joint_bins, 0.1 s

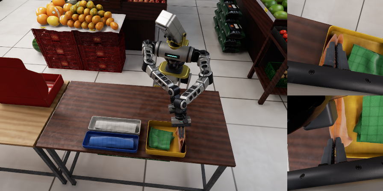R joints 97 -16 -101 41 -84 53 -140, 588 191 140, 40 40 -83, 37 -89 -26, 5. L joints 100 14 -110 43 -98 70 48, 697 220 141, 44 25 -86, 30 -95 -13, 4. Torso joints 339. Base. Camera 1373 216 1159, -65 -23 -72, -34 94 0

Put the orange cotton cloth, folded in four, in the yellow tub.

129 133 126 134 126 127 131 16 126 125 129 125 128 127 129 0 128 128 128 128
